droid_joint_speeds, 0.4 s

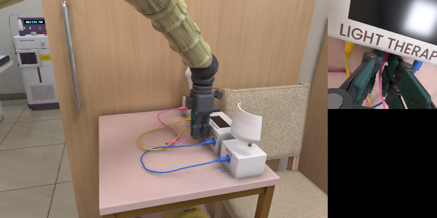R joints 114 -1 32 69 -36 -54 44, 888 43 847, 0 -1 -100, -10 -99 1, 11. Torso joints 606. Base. Camera 526 -626 1253, 30 87 -39, 94 -33 1

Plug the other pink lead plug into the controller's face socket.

[-0.01, 0.01, 0.01, -0.01, 0.01, 0.00, -0.02, 0.70, 0.000, 0.000, 0.000, 0.000]
